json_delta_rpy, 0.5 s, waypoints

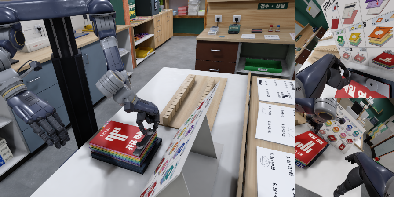R 605 -79 201, 1 0 -100, 73 69 0, 96, tips 15 -12 123, 21 106 124, 4 106 125, -13 107 122, -28 104 102. L 573 236 88, 0 1 -100, -1 -100 -1, 12, tips 15 -27 125, 15 -63 127, 7 -44 74, -10 -40 66, -22 -39 59. Base. Camera 1156 34 562, -83 29 -48, 36 93 -6

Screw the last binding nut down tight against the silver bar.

{"right": {"position": {"x": 0.0, "y": -0.1, "z": 0.0}, "rotation": {"roll": -0.1, "pitch": 0.0, "yaw": 0.0}, "thumb": {"thumb_x": 0.0, "thumb_y": 0.1, "thumb_z": 0.0}}, "left": {"position": {"x": 0.0, "y": 0.9, "z": -0.2}, "rotation": {"roll": -0.4, "pitch": -0.2, "yaw": -22.8}, "grip": 0.00, "thumb": {"thumb_x": 2.0, "thumb_y": -23.0, "thumb_z": -7.0}, "index": {"index_x": 3.0, "index_y": 20.0, "index_z": -8.0}, "middle": {"middle_x": 0.1, "middle_y": -0.2, "middle_z": -5.2}, "ring": {"ring_x": 0.0, "ring_y": 0.0, "ring_z": -5.2}, "little": {"little_x": 1.2, "little_y": -1.3, "little_z": -3.5}}, "base": {"forward": -0.1, "left": 0.1, "turn_left": 0.0}}
